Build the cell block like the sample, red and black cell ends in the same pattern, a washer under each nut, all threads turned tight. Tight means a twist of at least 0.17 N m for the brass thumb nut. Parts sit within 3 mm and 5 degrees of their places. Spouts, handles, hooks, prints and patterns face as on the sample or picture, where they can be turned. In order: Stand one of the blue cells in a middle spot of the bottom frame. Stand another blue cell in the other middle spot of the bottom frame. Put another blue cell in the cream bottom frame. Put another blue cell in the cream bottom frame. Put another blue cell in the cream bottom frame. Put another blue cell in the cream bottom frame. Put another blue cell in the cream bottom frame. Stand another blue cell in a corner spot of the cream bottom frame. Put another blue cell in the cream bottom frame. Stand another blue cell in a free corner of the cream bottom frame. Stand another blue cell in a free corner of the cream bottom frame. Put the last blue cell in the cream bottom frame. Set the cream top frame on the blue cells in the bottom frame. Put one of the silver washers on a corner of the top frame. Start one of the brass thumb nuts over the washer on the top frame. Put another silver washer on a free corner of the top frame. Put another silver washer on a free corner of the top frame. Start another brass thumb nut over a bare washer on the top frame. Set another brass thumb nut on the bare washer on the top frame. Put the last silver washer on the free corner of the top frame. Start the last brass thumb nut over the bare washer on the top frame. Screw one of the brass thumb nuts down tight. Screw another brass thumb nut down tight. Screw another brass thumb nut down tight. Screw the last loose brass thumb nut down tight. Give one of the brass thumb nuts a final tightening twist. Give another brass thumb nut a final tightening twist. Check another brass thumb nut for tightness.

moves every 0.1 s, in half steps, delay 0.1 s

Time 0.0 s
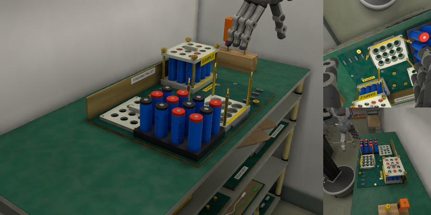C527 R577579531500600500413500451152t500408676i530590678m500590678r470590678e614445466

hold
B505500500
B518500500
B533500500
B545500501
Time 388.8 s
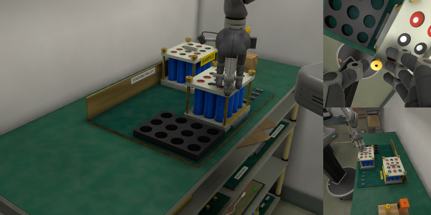C527 R553612511500600500499500600031t500471676i530525678m500526678r470526678e574468451

R500498500500384500500e535478539
R498500499500384500500
R498500499500386500500
R500500500500386500500
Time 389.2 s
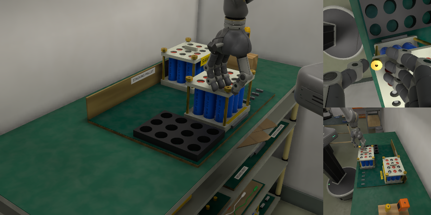C527 R553612511500600500421500562031t500471676i530525678m500526678r470526678e582463459

R501500498500384500500e525490529
R501500498500386500500
R501500498500386500500
R503500499500384500500
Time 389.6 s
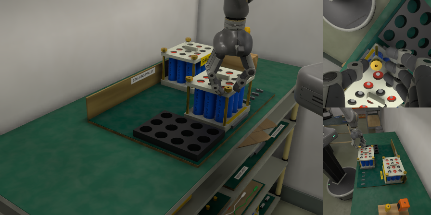C527 R553612511500600501402500479031t500471676i530525678m500526678r470526678e588461466

R501498498500386500500i500501500e516496521
R500498500500388500500
R500500500500390500500t500504500i500496500m500495500r500496500
R502500501500390500500
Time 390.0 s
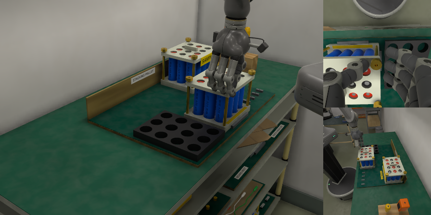C527 R553611511500600500453500411031t500471676i530526678m500526678r470526678e592460471

R503500499500394500500t500504500m500495500
R501500498500412500500t500504500i500496500m500495500r500496500
R500500500500442500500t500504500i500497500r500496500e504502505
R500500500500496500500t500502500i500501500m500499500r500501500
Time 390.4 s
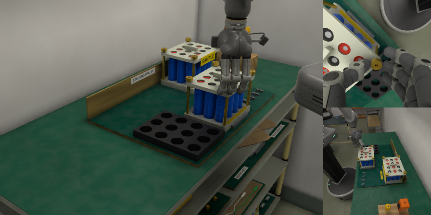C527 R553611511499600500523500403022t500475676i530521678m500521678r470521678e594460474

R499500497500546500500t500506497i500499499m500497498r500499499
R500500500500584500500t500511496i500496499m500494498r500497499
R500500500498604499500t500512495i500495498r500495498
R501500498498610499500t500512496i500495499m500493498r500495499
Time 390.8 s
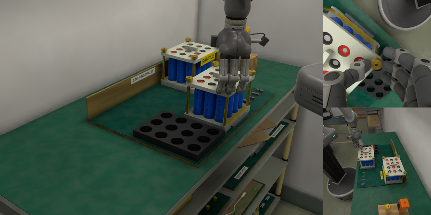C527 R553612511500600500483500401019t500478675i530518677m500520678r470519677e592460472

R499500497500612500500i500496499e480504474
R499500497500614500500m500492498
R499500497500616500500r500498500
R498500499500616500500
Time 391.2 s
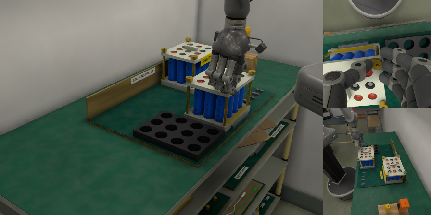C527 R553612511500600500415500448018t500479675i530514676m500520678r470515676e588461467

R498500499500616500500m500491497e473508468
R497500498500618500500
R496500500500618500500t500510497
R497500501500616500500
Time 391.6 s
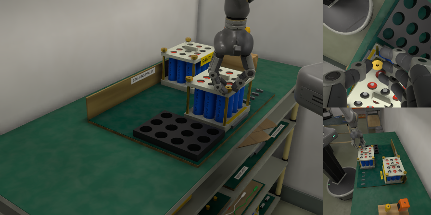C527 R553612511500600500406500533018t500479675i530514676m500520678r470514676e583463461

R497500501500616500500t500510497e468516460
R497500501500618500500t500509497r500501500
R499500502500618500500t500508497m500492497
R499500502500616500500t500507498i500501501m500492498e460526453
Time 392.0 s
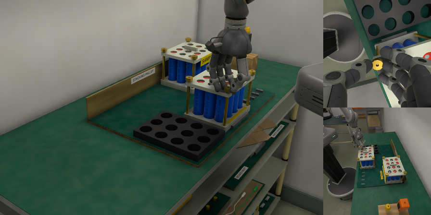C527 R553612511500600500466500594018t500479675i530514676m500520678r470514676e576467452

R499500502500616500500
R499500502500616500500
R501500503500616500500e454544445
R501500503501616498500t500507498r500501501
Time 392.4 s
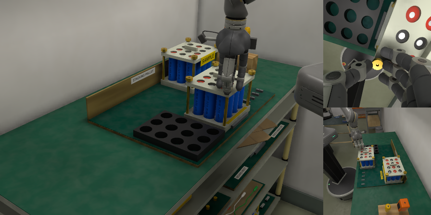C527 R553611511500600499552501586018t500479675i530515677m500520678r470515676e567474441

R502500501501616498500t500507498m500493498
R502500501500616500500t500506498
R502500501500616500500t500505498i500501500m500494498
R503502499500616500500r500501500
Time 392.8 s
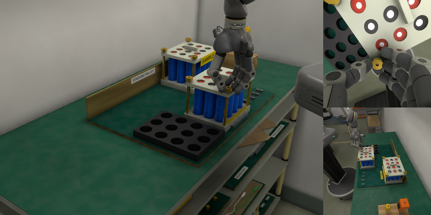C527 R553611511500600500599500514018t500478676i530515677m500520678r470516677e557487429

R503502499500616500500t500504498
R503500499500616500500t500504499
R503500499500612500500t500504499m500495498
R501500498500596500500t500502500m500498500
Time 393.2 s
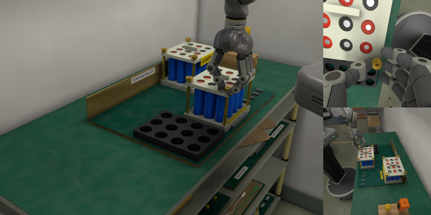C527 R553611511500600500574500432019t500478676i530516677m500520678r470517677e549502420

R501500498498572499500t500500499m500501500
R503500499498540499500t500499500i500502500m500503500r500502500
R503502499500514500500t500497500i500504500m500504500r500504500
Rt500496500i500505500m500505500r500505500
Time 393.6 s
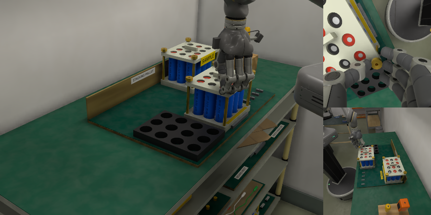C527 R553611511500600500536500407022t500476676i530516677m500521678r470517677e547509418

Rt500495500i500507501m500505500r500507501
Rt500496500i500506501m500503500
R499500502500496500500t500498500i500505501r500504501
R500500500500476500500
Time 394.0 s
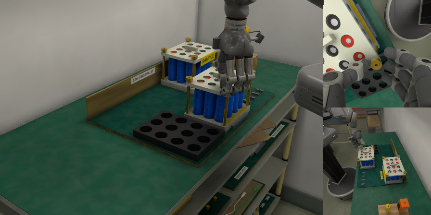C527 R553612511500600500537500407031t500471676i530523677m500526678r470524678e547509418

R502500501500448500500
R502500501500418500500i500501500r500501500
R502498501500396500500r500501500
R502498501500386500500
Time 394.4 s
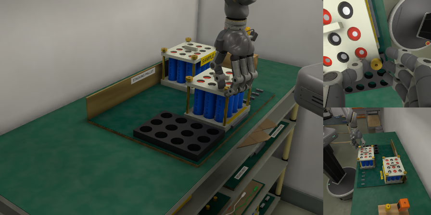C527 R553612511500600500575500434032t500471676i530525678m500526678r470525678e551498423

R501498503500384500500
R501500503500384500500
R499500502500384500500e537442543
R499498502500386500500
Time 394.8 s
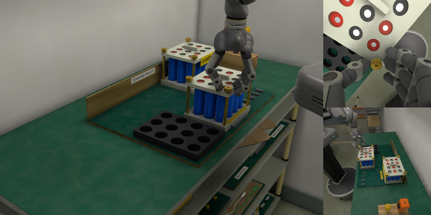C527 R553612511500600499599500517032t500471676i530526678m500526678r470526678e559483433

R499498502500386500500
R500500500502384501500
R500500500502384501500
R500498500500386500500
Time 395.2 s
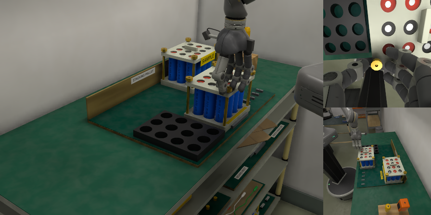C527 R553612511500600500549500587032t500471676i530526678m500526678r470526678e570472444

R499498502500384500500e535470547
R499500502500384500500
R498500499500386500500
R498498499500386500500
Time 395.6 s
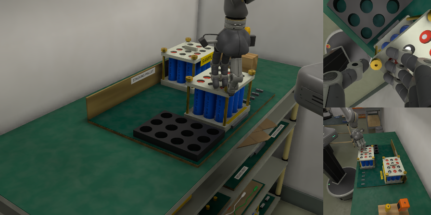C527 R553612511500600500464500593032t500471676i530526678m500526678r470526678e578465455

R500498500500384500500
R501500498500384500500e525488531
R501500498500386500500
R499500497500386500500
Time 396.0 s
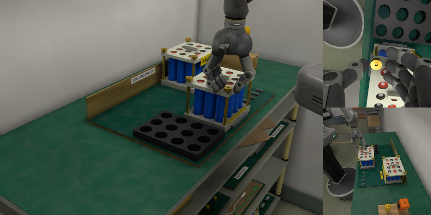C527 R553612511500600500405500531032t500471676i530526678m500526678r470526678e584462462

R501500498500384500500
R500500500500384500500
R500500500500386500500e517496522
R500500500500386500500
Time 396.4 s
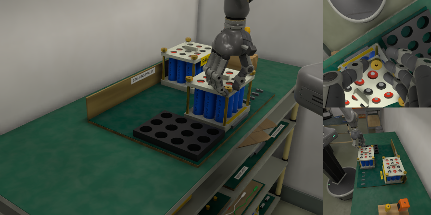C527 R553612511500600500410500456032t500471676i530526678m500526678r470526678e588461467

R503500499500388500500t500503500i500498500m500497500r500498500
R503500499500390500500t500506500i500496500m500494500r500495500
R503500499500392500500
R500500500500404500500t500505500i500496500m500495500r500495500e512498512
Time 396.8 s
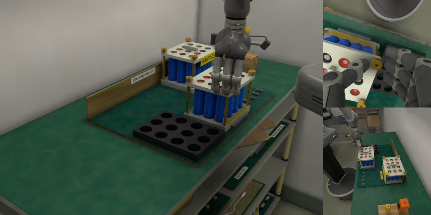C527 R553612511500600500485500401025t500474676i530523678m500523678r470523678e593460473

R500500500500424500500t500501500i500499500m500499500r500499500
R500500500500474500500t500505498i500499500m500497499r500499499
R500498500500528500500t500509497i500497499m500495498r500497499
R501500498500572500500t500513495i500495498m500493497r500495498
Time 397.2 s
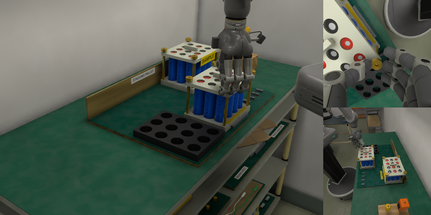C527 R553612511500600500526500404021t500476676i530521678m500521679r470521678e594460474

R499500497500598500500
R499498497500608500500t500513496i500496499m500492498r500495499e481502477
R499498497500612500500t500512496
R498498499500614500500m500491497
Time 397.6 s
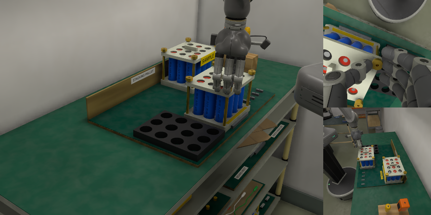C527 R553612511500600500452500412018t500479675i530516676m500521678r470515676e590460470

R498500499500616500500t500511496m500491497
R497500498500616500500t500509497r500501500e478506471
R496498500500616500500t500507498i500501501m500493498
R496498500500618500500t500506498i500502501r500502501
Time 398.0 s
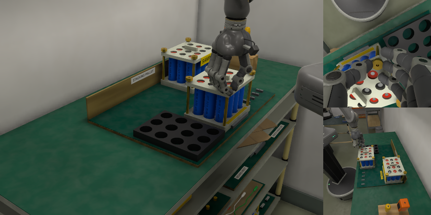C527 R553612511500600500402500480018t500479676i530515676m500520678r470514676e586462464

R497500501500618500500r500502501e473510468
R497500501500616500500t500506498m500494498r500502501
R497498501502616501500t500505498i500502500
R499498502502618501500r500502500e468516460
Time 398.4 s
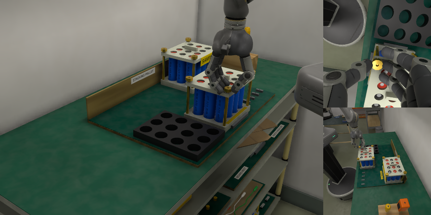C527 R553612511501600500416501555019t500478676i530517677m500520678r470516677e582463459

R499500502500618500500t500505498m500495498
R499500502500616500500r500501500
R501500503500616500500t500507498i500499500m500494498r500499500e461530451
R501498503500616500500t500508497m500493498
